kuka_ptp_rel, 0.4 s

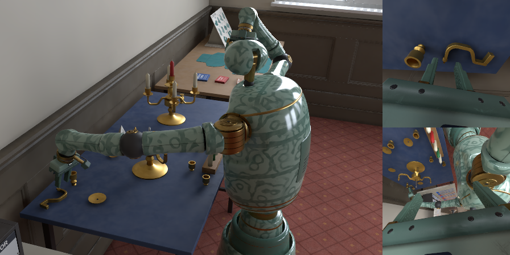R joints 82 93 -16 114 -78 142 86, 255 -332 440, -7 65 -76, -99 -10 1, 110. L joints 97 32 -102 41 -103 72 -17, 719 361 56, 28 -3 -96, 10 100 0, 36. Torso joints 232. Base. Camera -254 1410 985, 34 -83 -45, -92 -40 3

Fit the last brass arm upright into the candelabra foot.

L: PTP_REL {A1 -2.77, A2 -1.84, A3 0.73, A4 -3.22, A5 0.55, A6 -2.17, A7 -0.09}
